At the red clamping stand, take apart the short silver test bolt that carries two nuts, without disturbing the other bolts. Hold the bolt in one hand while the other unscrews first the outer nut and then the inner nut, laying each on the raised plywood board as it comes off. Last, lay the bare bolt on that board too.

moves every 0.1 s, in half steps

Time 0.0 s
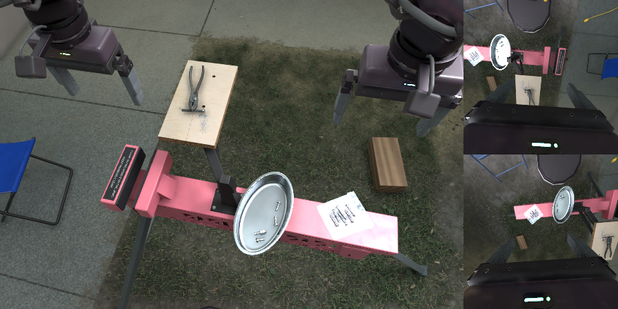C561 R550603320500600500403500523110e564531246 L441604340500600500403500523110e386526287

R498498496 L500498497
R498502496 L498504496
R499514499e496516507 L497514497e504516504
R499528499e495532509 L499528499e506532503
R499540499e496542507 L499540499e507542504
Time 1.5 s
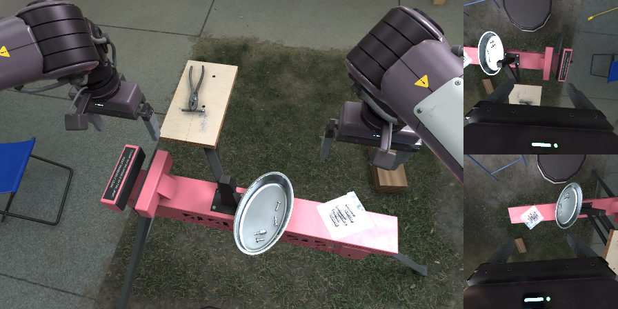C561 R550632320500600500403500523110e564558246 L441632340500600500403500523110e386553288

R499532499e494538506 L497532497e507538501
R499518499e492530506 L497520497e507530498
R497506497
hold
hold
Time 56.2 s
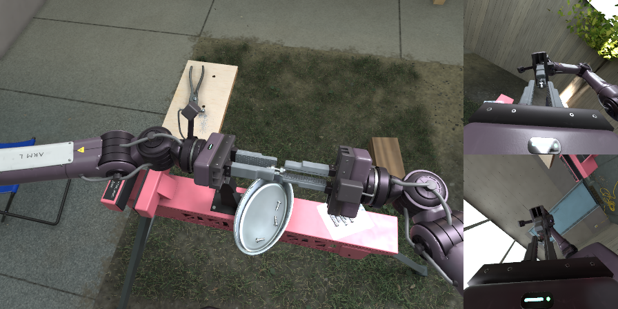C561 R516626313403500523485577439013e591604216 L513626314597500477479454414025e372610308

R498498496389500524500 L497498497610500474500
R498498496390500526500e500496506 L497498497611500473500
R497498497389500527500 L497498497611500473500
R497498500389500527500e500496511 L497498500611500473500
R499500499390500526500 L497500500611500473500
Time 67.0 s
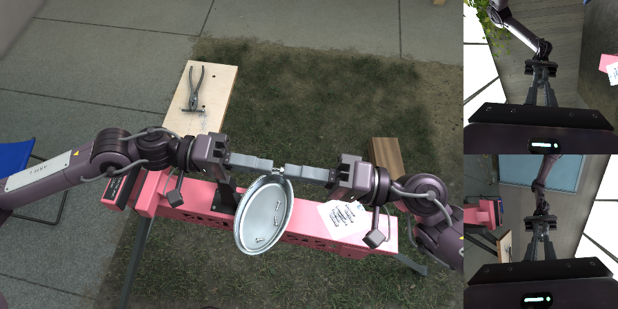C561 R516626313403500523495403478012e580579235 L511626314597500477504599517018e371637303

hold
R498498496
hold
R497498497492500500500 L497496497508500497500e502490504
R497500497452500510500 L499498499546500489500
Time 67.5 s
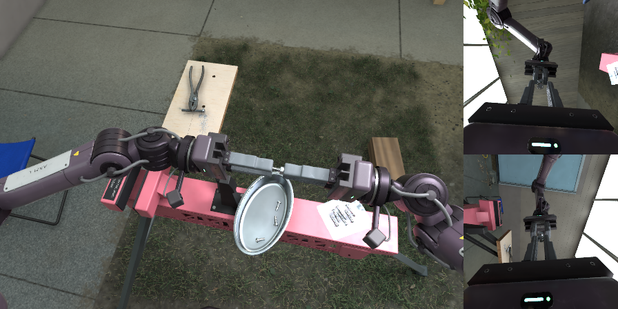C561 R516626313403500523496401485012e580579235 L511626314597500477506597524025e371636303

R497498497411500521500 L499498499589500479500
R500498497393502525500 L497498497607500475500
R498498496390500526500 L497500497611500473500e497472506
R497498497390500526500 L497498497611500473500
R497500497390500526500 L499498499610500474500
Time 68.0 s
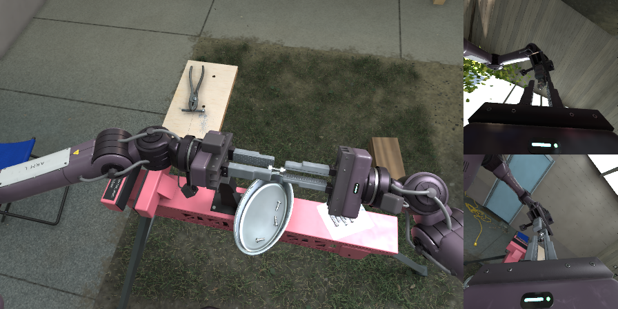C561 R516626313403500523518437576012e585585229 L511626314597500476523527594025e370630305

R497498497390502526500 L499500499610500474500e500478506
R497498497390502526500 L497498497611498473500
R497496497390500526500 L497498497611498473500e499474504
R498498496390500526500 L497498497611500473500
R499500499390500526500 L497498500611500473500
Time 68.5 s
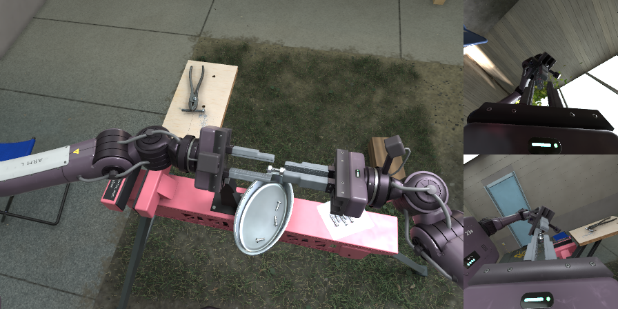C561 R516626313403500523521540589012e588593222 L511626314597500477516427567025e370623306

R499498499390500526500 L499500499610500474500e506476506
R497498497390502526500 L497498497610500474500
R498498496390502526500 L497498497611500473500
R498498496389500527500 L497500497611500473500e502476504
R497498497390500526500 L497498497610500472500
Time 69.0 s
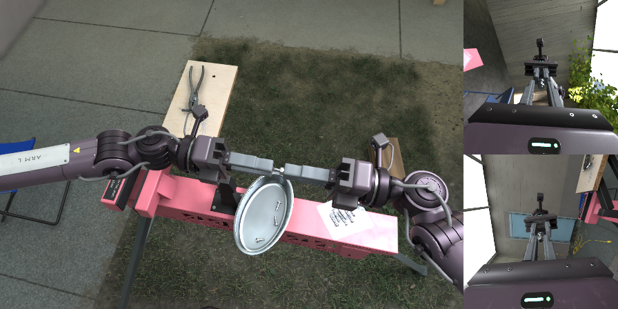C561 R516626313403500523501600507012e591600217 L511626314597500477492406468025e370616306

R497498497390500526500 L499498499610500472500
R497498497390500526500 L499500499610498474500e507474504
R497498497390500526500 L497498497611498473500
R497498497390500526500 L497498497611500473500
R497498497389500527500 L496498499611500473500e509472503
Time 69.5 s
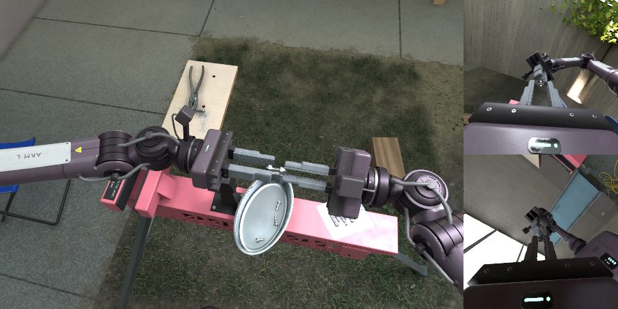C561 R516626313403500523480553418012e591605215 L511626314597500477477485404025e371610307

R499498499389500527500e499502504 L496498499611500473500
R498498496390500526500 L499498499610500474500
R497498497390500526500e499492507 L499498499610500474500
R497498497390500526500 L497498497611500473500
R497498497396500525500e500492511 L497500497604500475475
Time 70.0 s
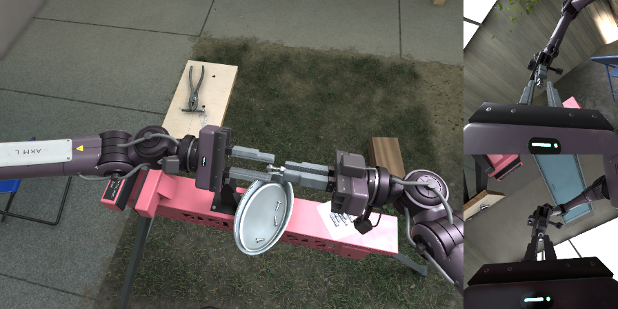C561 R516626313403500523479460411012e591605215 L511626314597500477484574434025e373602307

R497500497424500519500 L497500497575500482500
R497498497458498510500 L499498499541500489500
R498498496483500503500 L497498497518500495500
R497498497496500502500 L496500499
R497498497500500500500
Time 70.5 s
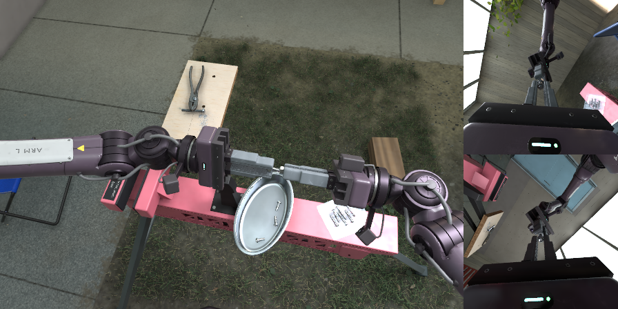C561 R516626313403500523485427434012e591605215 L511626314597500477492594467013e374600307

hold
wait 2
R498496496500500500510
R498496496500500500505
hold
hold
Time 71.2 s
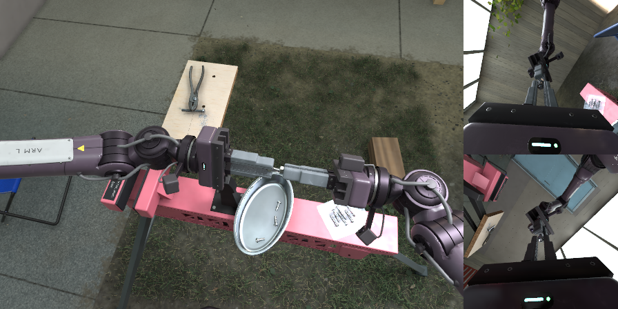C561 R516626313403500523484427434012e591605215 L511626314597500477492594467012e374600307

hold
hold
R496500499
R493500499
hold
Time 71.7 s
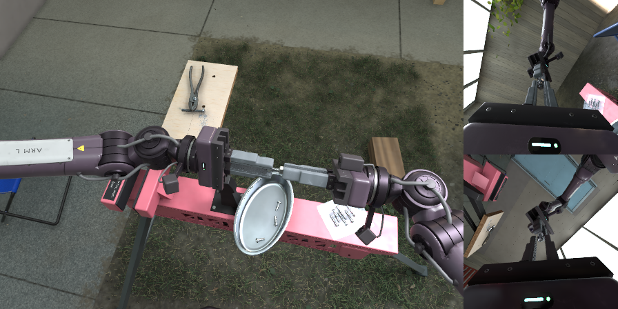C561 R516626313403500523484427434017e591605216 L511626314597500477492594467012e374600307

hold
hold
R494498497
hold
hold
R497498497500500500483
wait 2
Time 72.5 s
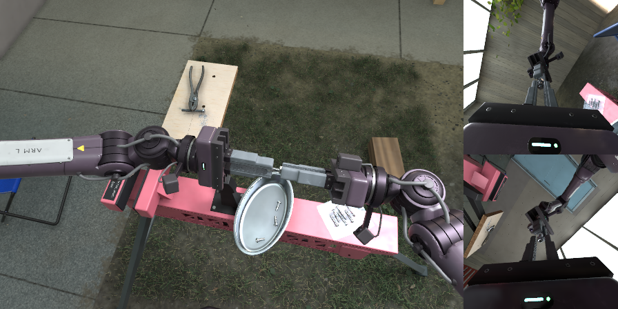C561 R515626313403500523484427434017e591604216 L511626314597500477492594467012e374600307

hold
hold
hold
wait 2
R497498497548500487500 L500498497451500511500
R497498497596500478500 L501498499404500522500e496520502
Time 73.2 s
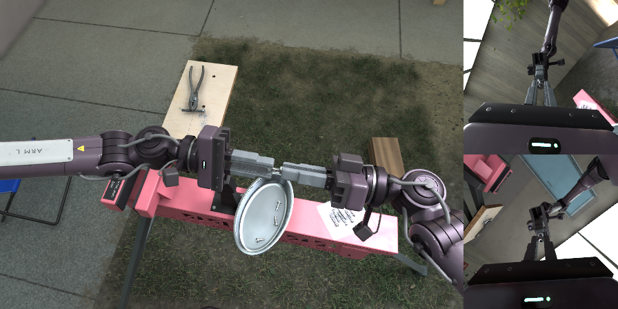C561 R515626313403500523481447418013e591604216 L512626314597500477487582444012e374602307

R496498496611500473500 L500498497390500526500
R494498497614500473500 L500498497389500527500
R494498497614500473500 L500498497389500527500e494526500
R494500497614500473500 L498498496388500526500
R494500497612502472500 L498498496386500527500e499524501
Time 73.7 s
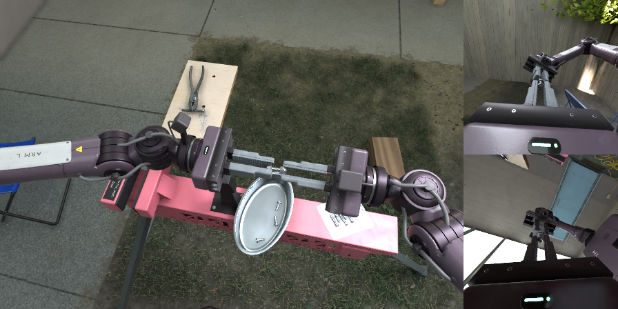C561 R515626313403500523480551416013e590599219 L511626314597500477477486404012e372609307

R494498497614502473500 L500498497386500527500
R494498497614500473500 L500498497389500527500
R494498497614500473500 L498498496389500527500e501522499
R494498497614500473500 L498498496388500526500
R494498497614500473500 L498500496388500526500
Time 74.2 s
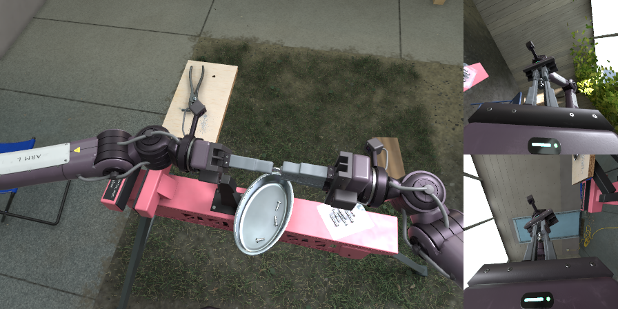C561 R515626313403500523501600507013e588592223 L511626314597500477492405469012e370615307

R494498497614500473500 L498500496386500527500
R497496497614500473500 L501498496389502527500e504522501
R497496497614500473500e484472532 L501498496389502527500
R494498497614500473500 L498500496386500527500
R494498497614500473500 L498500496386500527500
